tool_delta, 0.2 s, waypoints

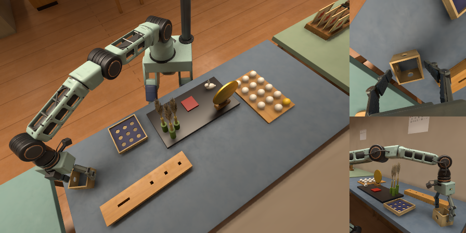R -460 718 108, 1 99 -16, 100 0 8, 104. Base. Camera 772, -7 88 47, 100 8 0

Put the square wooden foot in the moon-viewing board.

R500500500500500500471 B500500500
